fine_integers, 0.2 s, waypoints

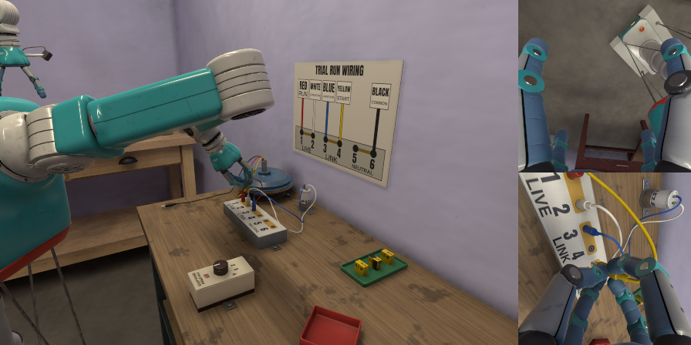R 365 -524 140, 26 -48 -84, -39 -84 36, 3, tips 0 -3 121, 13 0 121, 0 13 121, -6 0 123. L 396 137 372, 0 0 -100, 0 -100 0, 126, tips 0 73 123, 73 0 123, 0 -73 123, -73 0 123. Base. Camera -414 -681 443, 93 14 -33, 14 -99 -1
36502,-52445,13991,26042,-4581,4934,306,0,-311,12123,1277,0,12125,0,1335,12126,-646,0,12261,39617,13675,37157,31409,0,-26,12610,0,7273,12312,7279,0,12308,0,-7277,12309,-7280,0,12308,0,0,0

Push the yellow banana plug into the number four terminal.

35770,-54927,10977,24388,-4431,6229,0,0,1189,11023,-823,0,10725,0,-865,10726,1854,0,10361,39660,13666,37136,31411,1,-15,12610,0,7273,12311,7280,0,12308,0,-7277,12310,-7280,0,12308,-5,0,2
